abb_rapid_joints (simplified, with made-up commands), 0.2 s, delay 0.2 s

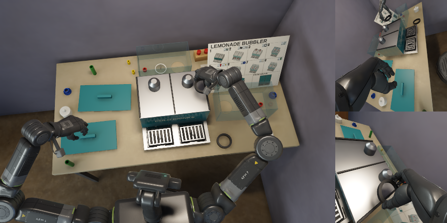R joints 144 49 -115 75 118 -64 -8, 638 -286 248, -2 1 -100, 85 52 -1, 71, tips 13 4 126, 20 90 128, 4 89 126, -13 88 122, -28 90 109. L joints 151 68 -96 104 124 -86 -11, 441 272 301, -4 5 -100, -57 82 7, 17, tips 15 -31 125, 20 -63 125, 4 -63 125, -12 -63 122, -28 -65 109. Torso joints 112. Base. Camera 98 -47 1343, 36 -5 -93, -12 -99 1
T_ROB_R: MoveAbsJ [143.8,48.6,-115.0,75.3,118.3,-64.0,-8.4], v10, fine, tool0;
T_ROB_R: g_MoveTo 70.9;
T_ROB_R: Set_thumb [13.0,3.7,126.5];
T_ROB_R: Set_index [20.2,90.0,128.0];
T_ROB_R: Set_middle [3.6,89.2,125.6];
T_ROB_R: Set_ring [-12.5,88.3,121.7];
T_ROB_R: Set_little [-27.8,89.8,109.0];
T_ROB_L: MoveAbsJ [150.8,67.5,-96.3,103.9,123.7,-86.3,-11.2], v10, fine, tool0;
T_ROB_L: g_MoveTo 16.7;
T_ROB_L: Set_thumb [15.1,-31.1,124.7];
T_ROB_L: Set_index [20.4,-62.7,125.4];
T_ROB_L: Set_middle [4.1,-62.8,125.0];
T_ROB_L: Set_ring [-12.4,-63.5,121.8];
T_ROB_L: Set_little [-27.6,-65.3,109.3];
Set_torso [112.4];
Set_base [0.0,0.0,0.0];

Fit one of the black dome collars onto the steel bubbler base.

T_ROB_R: MoveAbsJ [141.6,34.7,-117.5,64.6,116.3,-60.4,4.7], v300, fine, tool0;
T_ROB_R: g_MoveTo 56.3;
T_ROB_R: Set_thumb [15.0,50.7,120.5];
T_ROB_R: Set_index [19.8,70.0,128.2];
T_ROB_R: Set_middle [4.8,62.1,119.5];
T_ROB_R: Set_ring [-12.5,88.5,121.7];
T_ROB_R: Set_little [-27.7,89.8,108.9];
T_ROB_L: MoveAbsJ [150.9,67.5,-96.2,103.9,123.8,-86.5,-11.1], v10, fine, tool0;
T_ROB_L: Set_thumb [15.2,-31.1,124.7];
T_ROB_L: Set_middle [4.1,-62.9,125.0];
T_ROB_L: Set_ring [-12.3,-63.9,121.8];
T_ROB_L: Set_little [-27.6,-65.4,109.3];
Set_torso [111.5];
